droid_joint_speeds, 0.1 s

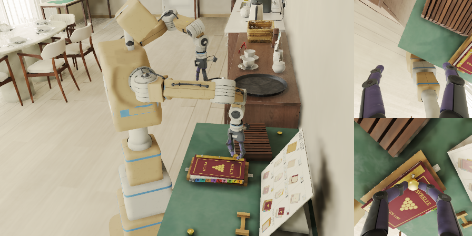R joints 92 32 -121 88 -60 2 -144, 410 -290 89, 0 0 -100, 35 -94 0, 19, tips 0 -17 146, 0 18 146. L joints 116 8 -103 89 -81 25 -100, 394 111 304, 0 0 -100, 0 -100 0, 126, tips 0 75 146, 0 -74 147. Torso joints 588. Base. Camera -166 -1446 1007, 22 85 -48, 96 -28 -6

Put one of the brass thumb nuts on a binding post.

[-0.05, -0.17, -0.07, -0.28, 0.08, 0.12, -0.36, 0.97, 0.000, 0.000, 0.000, 0.000, 0.000, 0.000, 0.00, 0.00, 0.00, 0.00, 0.00, 0.00, 0.00, 0.00, 0.000, 0.000, 0.000, 0.000, 0.000, 0.000, 0.000, 0.000, 0.000, 0.00]
